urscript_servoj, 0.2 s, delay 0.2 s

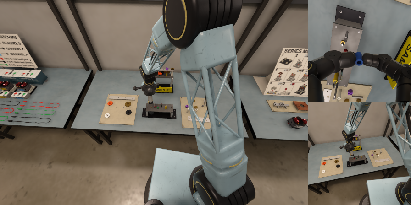R joints -35 34 0 115 -2 27 19, 560 348 1035, 7 3 -100, 95 31 7, 7, tips 0 -17 158, 30 98 175, 0 13 160, -30 95 176. Torso joints 651. Base. Camera 11 216 1791, 56 10 -82, 17 -98 0
servoj([-0.6113, 0.5866, 0.0035, 2.0088, -0.0371, 0.4740, 0.3273])
rq_move(243)
set_thumb([0.000, -0.017, 0.158])
set_index([0.030, 0.098, 0.175])
set_middle([0.000, 0.013, 0.160])
set_ring([-0.030, 0.095, 0.176])
set_torso([0.651])
set_base([0.000, 0.000, 0.0000])

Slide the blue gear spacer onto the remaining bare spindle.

servoj([-0.5431, 0.5006, -0.0506, 2.1344, 0.0007, 0.4419, 0.3712])
rq_move(255)
set_thumb([0.000, -0.014, 0.155])
set_index([0.030, 0.095, 0.176])
set_middle([0.000, 0.006, 0.156])
